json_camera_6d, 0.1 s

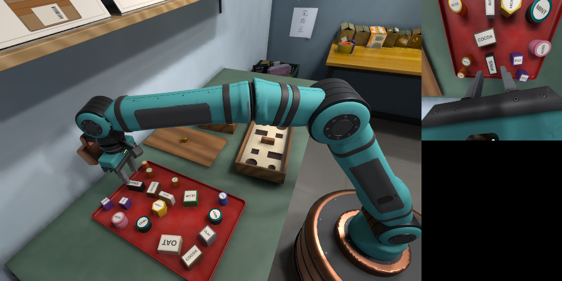R -259 108 665, 7 74 66, -23 66 -71, 38. Base. Camera 584, -7 -75 -66
{"arm": {"position": [-0.259, 0.108, 0.665], "rotation": [0.970, 0.101, -0.222, -0.232, 0.660, -0.714], "gripper": 0.038}, "base": [0.000, 0.000, 0.000]}

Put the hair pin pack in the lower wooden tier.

{"arm": {"position": [-0.258, 0.113, 0.668], "rotation": [0.970, 0.103, -0.222, -0.233, 0.657, -0.717], "gripper": 0.038}, "base": [0.000, 0.000, 0.000]}
